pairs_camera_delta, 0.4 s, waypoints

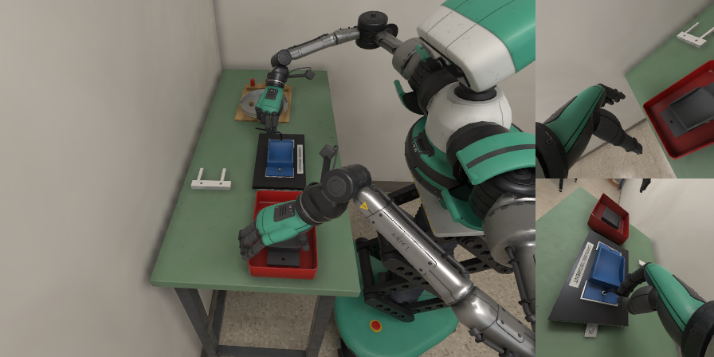R 18 -161 1038, -1 76 65, -34 61 -72, 0, tips 15 39 124, 23 54 125, 7 54 125, -10 43 56, -22 42 51. L 17 129 616, 2 71 70, 100 5 -7, 96, tips 15 10 124, 21 -102 125, 4 -104 125, -12 -104 121, -28 -102 104. Base. Camera 695, -2 -71 -71

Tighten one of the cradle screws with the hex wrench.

R: position x=+6 y=-6 z=+6 rotation rx=-0.1 ry=+14.0 rz=+14.2 thumb thumb_x=+2 thumb_y=+16 thumb_z=-6 index index_x=-1 index_y=-7 index_z=-2 middle middle_x=-2 middle_y=-8 middle_z=-4 ring ring_x=+0 ring_y=+0 ring_z=+0 little little_x=+0 little_y=+0 little_z=+0 | L: position x=+0 y=+0 z=+0 thumb thumb_x=+0 thumb_y=+1 thumb_z=+0 index index_x=+0 index_y=-1 index_z=+0 middle middle_x=+0 middle_y=+1 middle_z=+0 ring ring_x=+0 ring_y=+0 ring_z=+0 little little_x=+0 little_y=-2 little_z=+0 | base forward=+0 left=+0 turn_left=+0.0
